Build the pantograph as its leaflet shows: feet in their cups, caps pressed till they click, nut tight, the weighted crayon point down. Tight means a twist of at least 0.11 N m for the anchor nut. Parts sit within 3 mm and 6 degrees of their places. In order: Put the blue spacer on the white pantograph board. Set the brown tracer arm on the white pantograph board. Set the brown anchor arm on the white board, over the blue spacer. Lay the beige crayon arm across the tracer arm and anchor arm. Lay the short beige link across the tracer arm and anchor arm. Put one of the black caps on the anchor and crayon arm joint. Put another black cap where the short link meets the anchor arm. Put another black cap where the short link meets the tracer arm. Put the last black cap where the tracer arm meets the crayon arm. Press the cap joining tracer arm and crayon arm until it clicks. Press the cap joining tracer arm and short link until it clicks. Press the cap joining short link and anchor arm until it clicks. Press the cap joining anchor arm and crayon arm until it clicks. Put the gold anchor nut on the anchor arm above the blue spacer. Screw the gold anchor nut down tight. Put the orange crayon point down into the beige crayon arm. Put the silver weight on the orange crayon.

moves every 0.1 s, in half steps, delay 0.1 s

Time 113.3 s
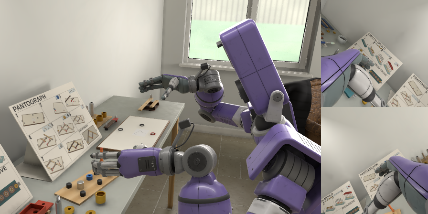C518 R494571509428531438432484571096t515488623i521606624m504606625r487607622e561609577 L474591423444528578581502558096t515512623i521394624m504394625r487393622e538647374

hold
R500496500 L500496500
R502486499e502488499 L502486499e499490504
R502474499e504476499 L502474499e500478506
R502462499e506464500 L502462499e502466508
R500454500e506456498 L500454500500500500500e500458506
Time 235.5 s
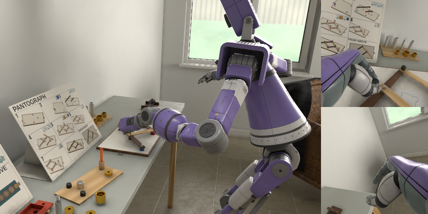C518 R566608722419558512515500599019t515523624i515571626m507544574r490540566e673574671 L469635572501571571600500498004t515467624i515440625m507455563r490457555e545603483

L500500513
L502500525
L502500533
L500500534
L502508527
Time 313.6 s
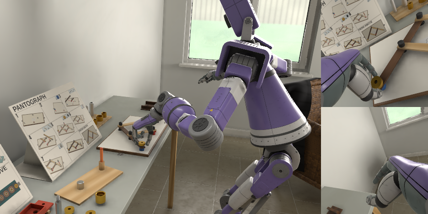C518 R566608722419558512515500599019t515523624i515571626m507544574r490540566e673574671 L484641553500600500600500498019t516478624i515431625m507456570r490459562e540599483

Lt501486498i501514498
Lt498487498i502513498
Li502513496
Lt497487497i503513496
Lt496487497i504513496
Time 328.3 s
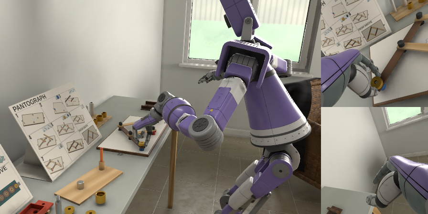C518 R566608722419558512515500599019t515523624i515571626m507544574r490540566e673574671 L484641553500600500600500498006t503469624i528440625m507456570r490459562e540599483

Lt496500500i504499500
Lt496502500i504498500
Lt500504500i500496500
Lt507508500i492493500
Lt514509500i485492500
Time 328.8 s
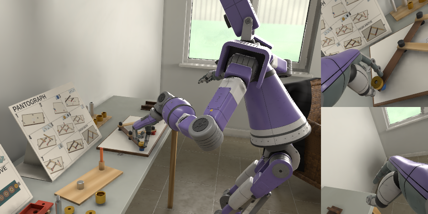C518 R566608722419558512515500599019t515523624i515571626m507544574r490540566e673574671 L484641552500600500600500498009t499471624i532438626m507456570r490459562e540599483

Lt516507500i484494500
Lt512501499i490500499
Lt506493499i497507499
Lt502487498i501513498
Lt501486497i502514497
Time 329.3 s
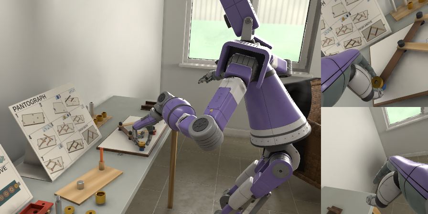C518 R566608722419558512515500599019t515523624i515571626m507544574r490540566e673574671 L484641553500600500600500498016t517475624i515434625m507456570r490459562e540599483

Lt498488498
Lt497487497i503513496
Lt496487497i504513496
Lt496486497i505513496
Lt496485497i505514496
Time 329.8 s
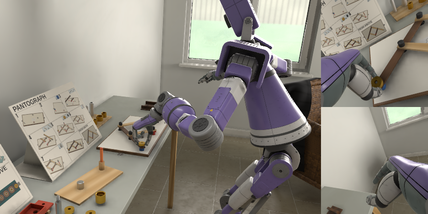C518 R566608722419558512515500599019t515523624i515571626m507544574r490540566e673574671 L484641553500600500600500498014t512474624i518435625m507456570r490459562e540599483

Lt497484498i504514496
Lt498483498i502515496
Li500515496
Lt502485498
Lt496499500i503501500
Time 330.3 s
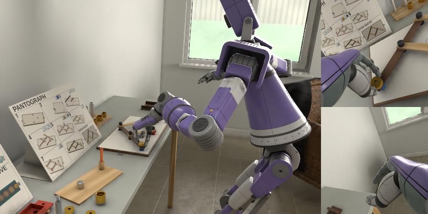C518 R566608722419558512515500599019t515523624i515571626m507544574r490540566e673574671 L484641553500600500600500498005t502468624i529440625m507456570r490459562e540599483

Lt495502500i504498500
L499502498t497504500i502497500
Lt504507500i496494500
Lt512509500i488492500
Lt517507500i484493500
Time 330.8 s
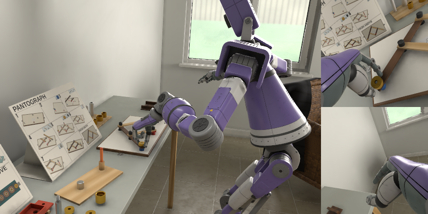C518 R566608722419558512515500599019t515523624i515571626m507544574r490540566e673574671 L484641552500600500600500498012t500473624i529436625m507456570r490459562e540599483

Lt515503500i488497500
Lt508496499i494504499
Lt503489498i499511498
Lt501486497i502514497
Lt498487498
